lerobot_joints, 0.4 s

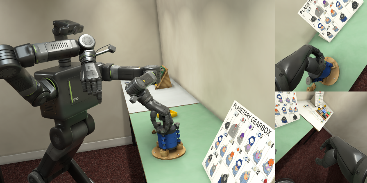R joints 143 45 -112 116 -88 101 -74, 415 -241 352, 0 0 -100, 70 -71 0, 21, tips 15 22 124, 15 72 126, 6 44 74, -10 40 66, -22 40 59. L joints 87 15 -87 93 48 -93 92, 531 7 136, 0 0 -100, -96 -27 0, 17, tips 16 -31 124, 24 -61 125, 7 -63 125, -10 -40 59, -21 -40 54. Torso joints 294. Base. Camera 1139 -1039 628, -55 80 -24, 84 53 -12
{"right_j1.pos": 142.6, "right_j2.pos": 44.9, "right_j3.pos": -112.1, "right_j4.pos": 116.2, "right_j5.pos": -88.2, "right_j6.pos": 101.5, "right_j7.pos": -73.9, "right_grip.pos": 22, "right_thumb_x.pos": 14.9, "right_thumb_y.pos": 21.6, "right_thumb_z.pos": 124.5, "right_index_x.pos": 15.3, "right_index_y.pos": 72.2, "right_index_z.pos": 125.6, "right_middle_x.pos": 5.9, "right_middle_y.pos": 43.8, "right_middle_z.pos": 73.9, "right_ring_x.pos": -9.8, "right_ring_y.pos": 40.0, "right_ring_z.pos": 65.7, "right_little_x.pos": -21.7, "right_little_y.pos": 39.5, "right_little_z.pos": 59.3, "left_j1.pos": 86.9, "left_j2.pos": 14.6, "left_j3.pos": -87.0, "left_j4.pos": 92.7, "left_j5.pos": 47.9, "left_j6.pos": -93.4, "left_j7.pos": 91.7, "left_grip.pos": 17, "left_thumb_x.pos": 15.8, "left_thumb_y.pos": -30.5, "left_thumb_z.pos": 123.8, "left_index_x.pos": 23.8, "left_index_y.pos": -61.1, "left_index_z.pos": 124.7, "left_middle_x.pos": 6.6, "left_middle_y.pos": -63.0, "left_middle_z.pos": 124.9, "left_ring_x.pos": -9.6, "left_ring_y.pos": -39.8, "left_ring_z.pos": 59.4, "left_little_x.pos": -20.9, "left_little_y.pos": -39.6, "left_little_z.pos": 53.9, "t1.pos": 294.1, "forward.pos": 0.0, "left.pos": 0.0, "turn_left.pos": 0.0}

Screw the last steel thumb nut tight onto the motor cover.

{"right_j1.pos": 142.6, "right_j2.pos": 44.9, "right_j3.pos": -112.1, "right_j4.pos": 116.2, "right_j5.pos": -88.2, "right_j6.pos": 101.5, "right_j7.pos": -73.8, "right_grip.pos": 22, "right_thumb_x.pos": 15.0, "right_thumb_y.pos": 21.4, "right_thumb_z.pos": 124.5, "right_index_x.pos": 15.1, "right_index_y.pos": 71.4, "right_index_z.pos": 125.6, "right_middle_x.pos": 5.8, "right_middle_y.pos": 43.9, "right_middle_z.pos": 74.0, "right_ring_x.pos": -9.9, "right_ring_y.pos": 40.1, "right_ring_z.pos": 65.7, "right_little_x.pos": -21.4, "right_little_y.pos": 38.7, "right_little_z.pos": 58.6, "left_j1.pos": 86.8, "left_j2.pos": 15.7, "left_j3.pos": -87.0, "left_j4.pos": 93.5, "left_j5.pos": 47.9, "left_j6.pos": -91.3, "left_j7.pos": 89.0, "left_grip.pos": 2, "left_thumb_x.pos": 17.4, "left_thumb_y.pos": -55.0, "left_thumb_z.pos": 114.3, "left_index_x.pos": 21.5, "left_index_y.pos": -49.5, "left_index_z.pos": 120.8, "left_middle_x.pos": 5.4, "left_middle_y.pos": -50.5, "left_middle_z.pos": 119.4, "left_ring_x.pos": -10.5, "left_ring_y.pos": -41.5, "left_ring_z.pos": 56.0, "left_little_x.pos": -21.0, "left_little_y.pos": -40.6, "left_little_z.pos": 51.6, "t1.pos": 294.1, "forward.pos": 0.0, "left.pos": 0.1, "turn_left.pos": 0.0}
